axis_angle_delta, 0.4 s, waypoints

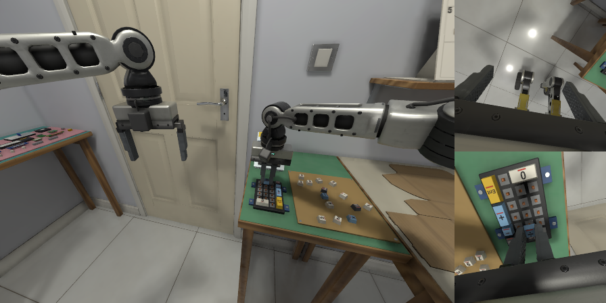R 520 -130 40, 0 0 -100, 24 97 0, 15. L 447 164 172, 0 0 -100, 0 -100 0, 110. Base. Camera 131 0 355, 88 0 -48, 0 -100 0

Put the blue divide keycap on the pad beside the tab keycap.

right position: -0.1 -0.1 -1.2; gripper: 0.0
base: 0.0 0.0 0.0
